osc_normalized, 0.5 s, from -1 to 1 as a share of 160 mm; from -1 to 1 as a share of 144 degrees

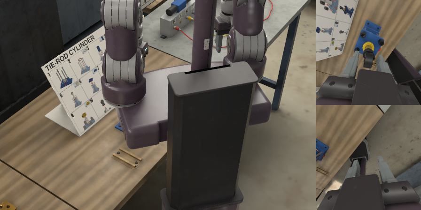R 328 -248 278, -1 1 -100, 1 -100 -1, 48. L 313 104 252, 0 0 -100, -60 -80 0, 47. Base. Camera -1012 384 1321, 71 -20 -67, -27 -96 0

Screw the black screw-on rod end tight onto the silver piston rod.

[0.000, 0.000, 0.000, 0.000, 0.000, 0.000, -0.02, -0.002, 0.000, 0.000, -0.001, 0.004, 0.374, 0.00, 0.000, 0.000, 0.000]
